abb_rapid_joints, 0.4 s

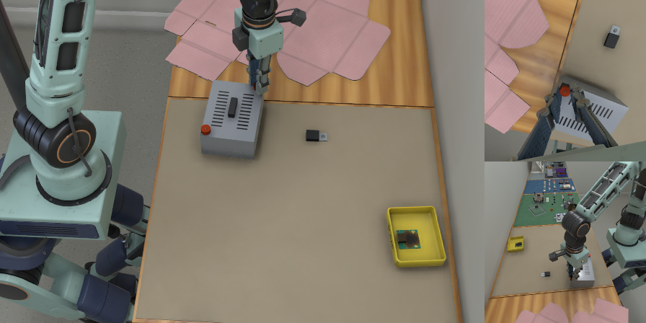R joints -48 15 -17 111 5 54 -2, 386 239 91, 0 0 -100, 53 -85 0, 18. Torso joints 238. Base. Camera 417 -712 1176, -4 56 -82, 100 6 -1
MoveAbsJ [-48.3,15.4,-16.5,111.4,5.2,53.8,-2.4], vmax, fine, tool0;
g_MoveTo 18.4;
Set_torso [237.9];
Set_base [0.0,0.0,0.0];

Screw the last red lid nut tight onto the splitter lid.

MoveAbsJ [-56.0,16.3,-25.5,111.2,8.3,54.3,43.8], vmax, fine, tool0;
g_MoveTo 17.8;
Set_base [-0.1,0.0,0.0];
